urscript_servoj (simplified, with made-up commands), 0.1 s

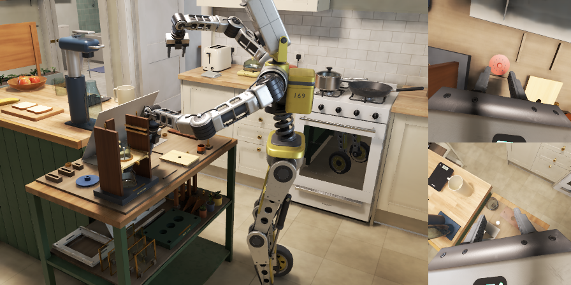R joints 128 15 -115 65 -86 103 101, 558 -207 451, 25 -51 -82, -90 -44 0, 60. L joints 62 36 -67 74 63 -74 17, 575 220 85, 25 -8 -97, -31 -95 0, 38. Torso joints 479. Base. Camera -42 1710 804, 19 -90 -38, -98 -21 1
right: servoj([2.2355, 0.2669, -2.0105, 1.1314, -1.4987, 1.8022, 1.7668])
right: rq_move(115)
left: servoj([1.0793, 0.6289, -1.1734, 1.2992, 1.0955, -1.2999, 0.2936])
left: rq_move(167)
set_torso([0.479])
set_base([0.000, 0.000, 0.0000])

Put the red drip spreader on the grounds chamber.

right: servoj([2.2352, 0.2662, -2.0106, 1.1301, -1.4987, 1.8024, 1.7659])
left: servoj([1.0637, 0.6054, -1.1788, 1.2554, 1.0853, -1.2701, 0.2735])
set_base([0.000, 0.000, 0.0002])
